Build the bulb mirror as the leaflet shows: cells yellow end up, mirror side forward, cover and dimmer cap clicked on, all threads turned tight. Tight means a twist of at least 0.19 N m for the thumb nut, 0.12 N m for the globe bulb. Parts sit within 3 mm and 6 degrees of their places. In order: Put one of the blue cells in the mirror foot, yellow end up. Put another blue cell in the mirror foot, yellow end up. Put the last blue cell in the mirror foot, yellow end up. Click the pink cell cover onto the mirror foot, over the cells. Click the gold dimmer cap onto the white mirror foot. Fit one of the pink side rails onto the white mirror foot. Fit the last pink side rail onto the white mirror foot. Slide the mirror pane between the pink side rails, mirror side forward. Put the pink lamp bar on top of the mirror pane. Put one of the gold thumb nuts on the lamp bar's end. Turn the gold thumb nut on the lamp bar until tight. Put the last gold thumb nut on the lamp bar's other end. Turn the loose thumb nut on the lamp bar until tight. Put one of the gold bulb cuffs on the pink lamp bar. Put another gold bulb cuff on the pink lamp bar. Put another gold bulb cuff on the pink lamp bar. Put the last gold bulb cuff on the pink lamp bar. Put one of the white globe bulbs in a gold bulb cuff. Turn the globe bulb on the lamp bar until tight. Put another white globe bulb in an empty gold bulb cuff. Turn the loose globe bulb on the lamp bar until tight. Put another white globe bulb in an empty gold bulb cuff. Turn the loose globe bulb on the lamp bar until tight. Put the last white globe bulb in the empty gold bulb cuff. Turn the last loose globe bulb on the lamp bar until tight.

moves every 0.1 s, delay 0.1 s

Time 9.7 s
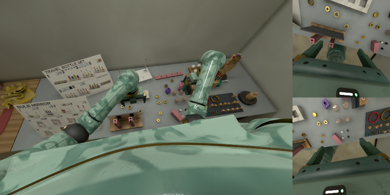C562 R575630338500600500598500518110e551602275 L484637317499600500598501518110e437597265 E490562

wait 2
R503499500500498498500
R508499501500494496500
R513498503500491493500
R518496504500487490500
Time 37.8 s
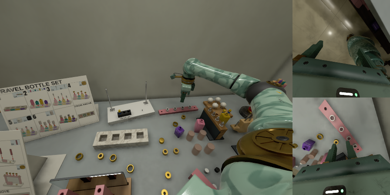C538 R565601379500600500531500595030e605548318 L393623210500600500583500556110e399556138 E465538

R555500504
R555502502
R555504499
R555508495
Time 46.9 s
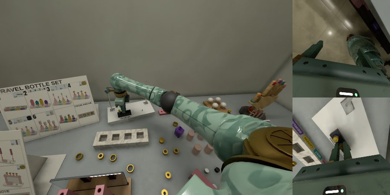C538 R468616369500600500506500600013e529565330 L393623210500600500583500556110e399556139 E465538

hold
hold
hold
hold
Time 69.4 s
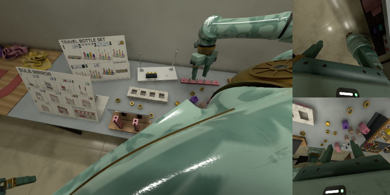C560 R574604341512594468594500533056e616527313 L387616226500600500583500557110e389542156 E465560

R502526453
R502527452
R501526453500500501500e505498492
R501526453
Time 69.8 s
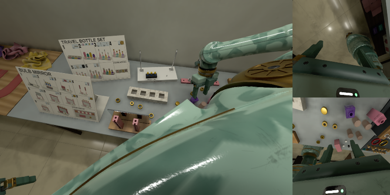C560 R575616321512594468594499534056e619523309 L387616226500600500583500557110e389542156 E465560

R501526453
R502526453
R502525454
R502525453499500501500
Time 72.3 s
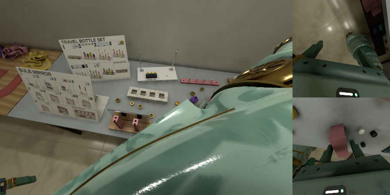C560 R578652278511594468594500534055e613544316 L387616226500600500583500557110e389542156 E465560

R500500500500500500460
R500500500500500500490
R500500500500500500490
R500500500500500500490
R500498500
R499489500
R497480503500501500500
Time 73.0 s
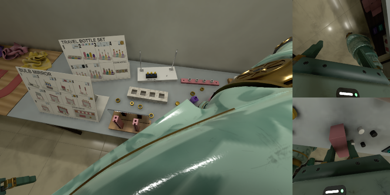C560 R578651278512594468594500534036e613544316 L387616226500600500583500556110e389542156 E465560

R489478515502508500500
R479480528503515499500
R471484538503519499500
R468488542504521499500
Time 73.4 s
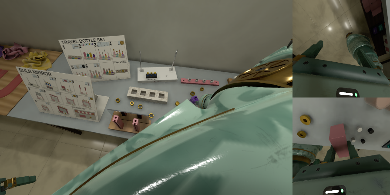C560 R573643284508595469597499522036e615537315 L387616226500600500583500556110e389542156 E465560

R468490543504522499500
R467490543504522500500
R467489543505522500500
R467489544505522499500
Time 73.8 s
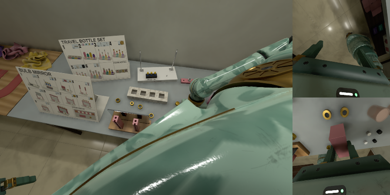C560 R560637302500596473599497490036e614536317 L387616226500600500583500556110e389542156 E465560

R467489544503522500500
R467489543502522501500
R467489543501522501500
R467488543501523502500e484506515
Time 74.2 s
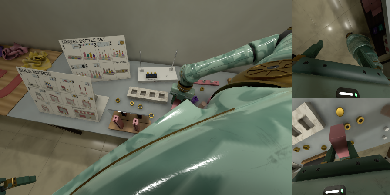C560 R545632321492597479590499457036e609540321 L387616226500600500583500556110e389542156 E465560

R467488543501523502500
R468488543501522502500
R469490544501523502500
R471492547501524502500
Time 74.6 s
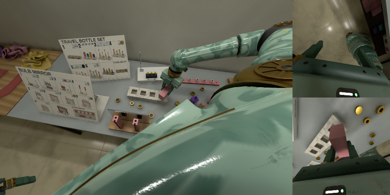C560 R531627340483597484571501429036e602542328 L387616226500600500583500556110e389542156 E465560

R475496549500524502500
R478499551500523503500
R482502552500522504500
R486505552499521504500
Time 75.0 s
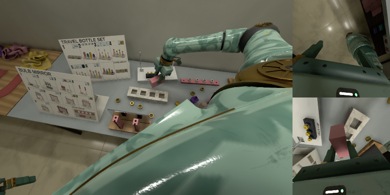C560 R520624361475596491541502409036e593546334 L387616226500600500583500556110e389542156 E465560

R490507549499520503500
R492507545499518503500
R495505534500513502500
R497504522501509501500
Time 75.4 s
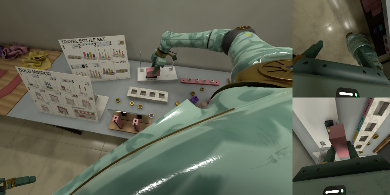C560 R514627382467594496512500401036e582551338 L387616226500600500583500556110e389542156 E465560

R499502510501505501500
hold
R501500500
R501500500
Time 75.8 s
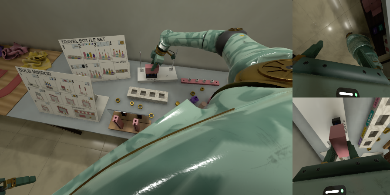C560 R514628388465594499503500400036e579552339 L387616226500600500583500556110e389542156 E465560

hold
hold
R500501500
R500503501500499501500
R500504502499499502500
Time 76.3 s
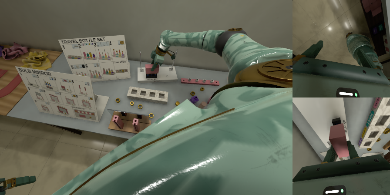C560 R514628389465594499503500400036e579552339 L387616226500600500583500557110e389542156 E465560

R500505501
R500505500
R500505500
R500505500
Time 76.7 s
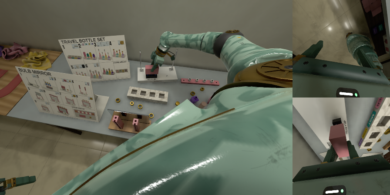C560 R513631389464593498504499400036e578554339 L387616226500600500583500556110e389542156 E465560

R500505500
R500505500
R500505500
R500505499
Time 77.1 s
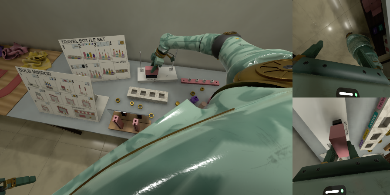C560 R513633389464593498504500400036e577555339 L387616226500600500583500556110e389542156 E465560

R501505499
R501505500
R500505500
R500505500
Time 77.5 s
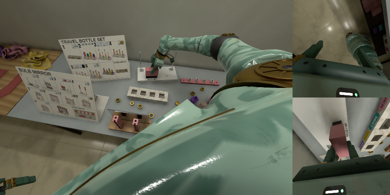C560 R514636389464593498504499400036e576556339 L387616226500600500583500556110e389542156 E465560

R500505500
R500505500e497499501
R500505499
R500505500
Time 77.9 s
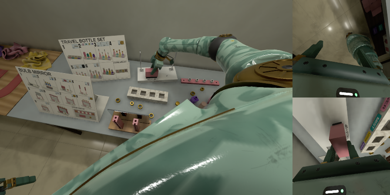C560 R513638389464593498504500400036e575557339 L387616226500600500583500557110e389542156 E465560

R501506500
R501505500
R500505500
R500505500
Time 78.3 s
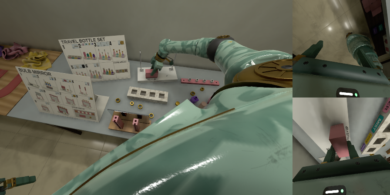C560 R514641389464593498504499400036e574558339 L387616226500600500583500556110e389542156 E465560

R500505499
R500505499
R500505500
R501507500
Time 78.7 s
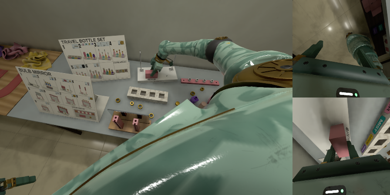C560 R513642389464593498504500400036e573559339 L387616226500600500583500557110e389542156 E465560

R501509500
R501511500
R500500501
hold
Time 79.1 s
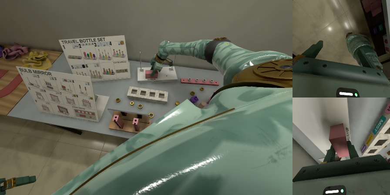C560 R513643390464593499504500400036e572560339 L387616226500600500583500557110e389542157 E465560

hold
hold
hold
hold
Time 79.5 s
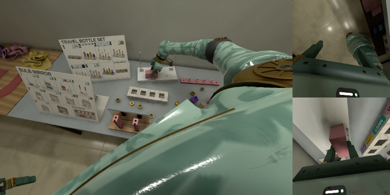C560 R513643389464593498504500400036e572560339 L387616226500600500583500556110e389542156 E465560

R500500500500500500500
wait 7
R500500500500500500514
hold
hold
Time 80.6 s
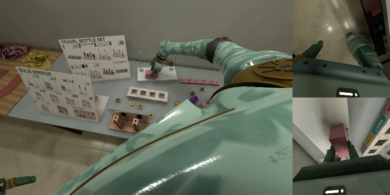C560 R513643389464593499504500400048e573559339 L387616226500600500583500557110e389542156 E465560

hold
R500499499
R501492500
R501484500
R503476497500499500500
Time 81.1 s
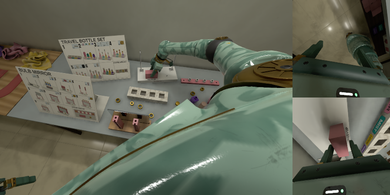C560 R513642389464593499504500400050e573559339 L387616226500600500583500556110e389542156 E465560

R507471492500497499500
R516479479502493497500
R527493465504488494500
R532503458504485493500
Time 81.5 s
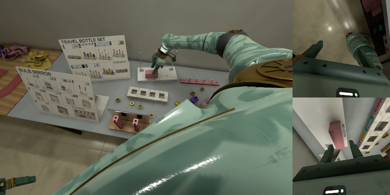C560 R517632385466594499509502400050e582552338 L387616226500600500583500557110e389542156 E465560

R533508456503483493500
R533513456502483493500
R533516457502483493500
R533517457502483493500
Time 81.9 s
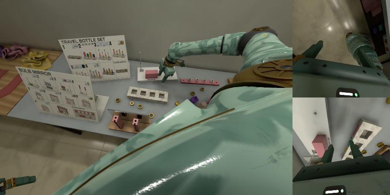C560 R531634367477597498533506406050e596548331 L387616226500600500583500556110e389542156 E465560

R533516457502483493500
R532516458502484493500
R532516459502484493500
R530515461502485493500
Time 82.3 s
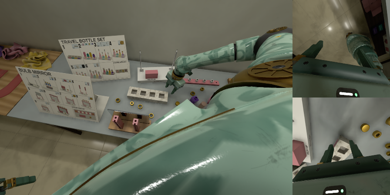C560 R545642349489599498556505417050e604545325 L387616226500600500583500556110e389542156 E465560

R527513465502486494500
R521510473501490495500
R514507482500493497500
R507504490500496498500
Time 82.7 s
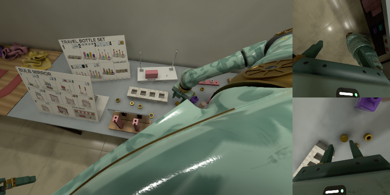C560 R556648334498600500571501430050e608544322 L387616226500600500583500557110e389542156 E465560

hold
hold
hold
hold
R501507504500500500496
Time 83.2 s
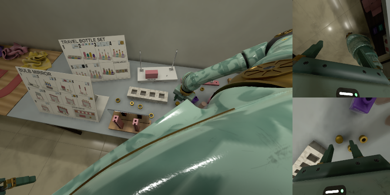C560 R558649331500600500574500433050e609544321 L387616226500600500583500556110e389542156 E465560

R501516507
R501519505500501500500
R501517503
R501512501
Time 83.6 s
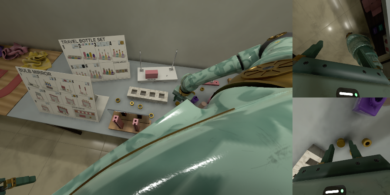C560 R558655333500600499574500432046e606547322 L387616226500600500583500556110e389542156 E465560

R500507500e496503503
R500503500501500500500e497500503
hold
hold
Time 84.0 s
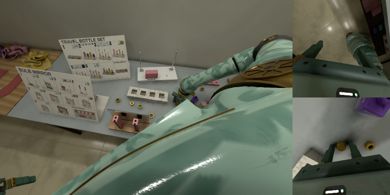C560 R558658334500600500573500432046e605549324 L387616226500600500583500556110e389542156 E465560

hold
R500499499500500500460
R500499500500500500460
R500500500500500500471
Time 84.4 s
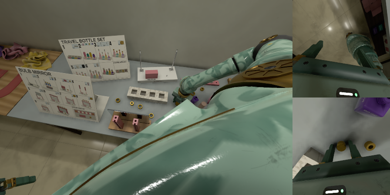C560 R558658334500600500573500432029e605549324 L387616226500600500583500557110e389542156 E465560

hold
hold
hold
R500494500
R500484500
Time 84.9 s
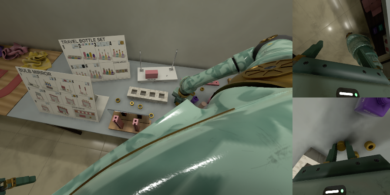C560 R558658334500600500573500432027e605549324 L387616226500600500583500556110e389542156 E465560

R498478511
R493480529
R490486544
R488490550
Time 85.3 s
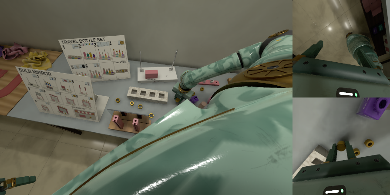C560 R557651340500600500573500432027e606545324 L387616226500600500583500556110e389542156 E465560

R487492552
R488493552
R488493553502500499500
R488494553
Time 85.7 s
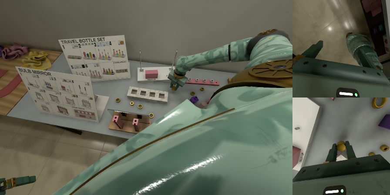C560 R552647361499600499573500432027e599548329 L387616226500600500583500556110e389542156 E465560

R488496550
R489497546
R491498538e471507513
R494499527
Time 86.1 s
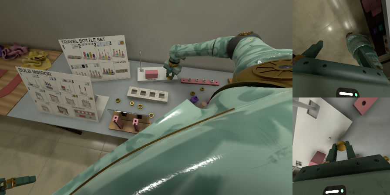C560 R547645383500600499573500432027e587554335 L387616226500600500583500556110e389542156 E465560

R497499516
R499499506
hold
hold
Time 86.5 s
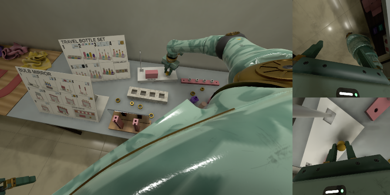C560 R545644390500600500573500432027e580555338 L387616226500600500583500556110e389542156 E465560

hold
hold
R500502500
R500504500
R500505499
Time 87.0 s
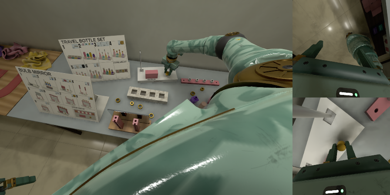C560 R545645391500600500573500432027e580555338 L387616226500600500583500557110e389542156 E465560

R500505499
R500505499
R500505500
R500505500
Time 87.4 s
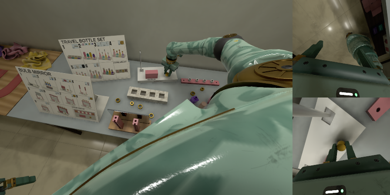C560 R545647390500600500573500432027e579556338 L387616226500600500583500556110e389542156 E465560

R500505500
R501505500
R501505499
R500505499
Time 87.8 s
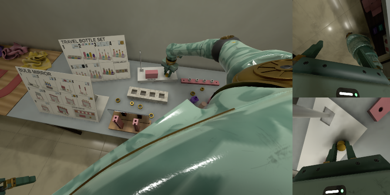C560 R545650390500600500573500432027e578558338 L387616226500600500583500556110e389542156 E465560

R500506500
R500508500
R500510500
hold
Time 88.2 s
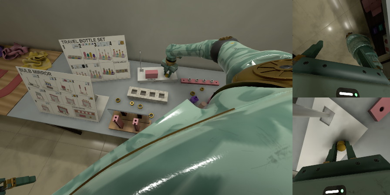C560 R545651391500600500573500432028e577559338 L387616226500600500583500557110e389542156 E465560

hold
hold
R500501501
hold
hold
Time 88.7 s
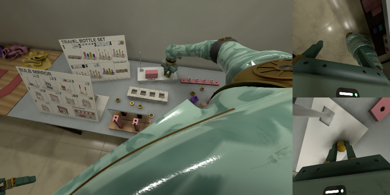C560 R545651391500600500573500432027e577559338 L387616226500600500583500556110e389542156 E465560

hold
R500500500
hold
hold
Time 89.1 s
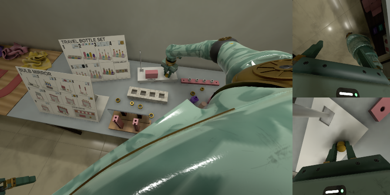C560 R545651390500600500573500432027e577559338 L387616226500600500583500556110e389542156 E465560

hold
R500500500500500500513
hold
hold
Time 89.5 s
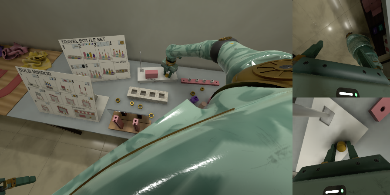C560 R545651390500600500573500432040e577559337 L387616226500600500583500556110e389542156 E465560

hold
R500498500
R500493500
R500486499500499500500
R498477495500497500500
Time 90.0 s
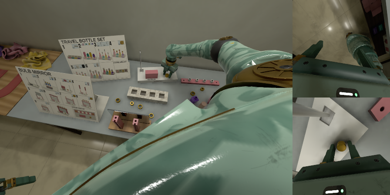C560 R545650390500600500573500432040e577558337 L387616226500600500583500557110e389542156 E465560

R495473490500492501500
R489479479499479502500
R484487469498466502500
R481490463497460503500
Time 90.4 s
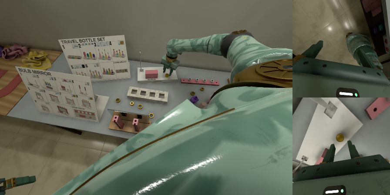C560 R542640386499600500583501444040e584552337 L387616226500600500583500556110e389542156 E465560

R480490462497460503500
R480491462498460503500
R480491461498460503500
R480491461498460503500
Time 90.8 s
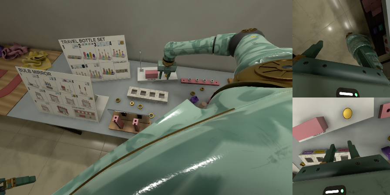C560 R534636370496600496600504501040e589551335 L387616226500600500583500557110e389542156 E465560

R480491461498460503500
R480490461497459503500
R481490462497460503500e494499504
R481490462498460503500
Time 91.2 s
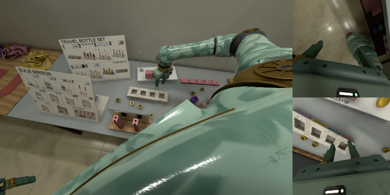C560 R525632354496600491581508557040e590550334 L387616226500600500583500556110e389542156 E465560

R481490462498460503500
R480490462498461505500
R480490462499461507500
R480491462499461508500
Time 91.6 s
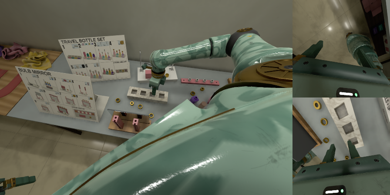C560 R516628337497599487533513593040e586551336 L387616226500600500583500556110e389542156 E465560

R480490462498461509500
R481490462498462508500
R481490462499462508500
R481490462499462508500
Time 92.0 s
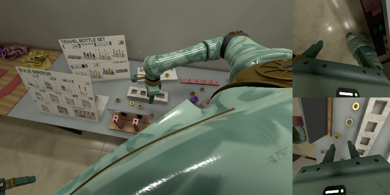C560 R507624321494598483474515595040e580554338 L387616226500600500583500556110e389542156 E465560

R481490462499461508500
R481490463499461508500
R481490463499462509500
R483491466499465508500
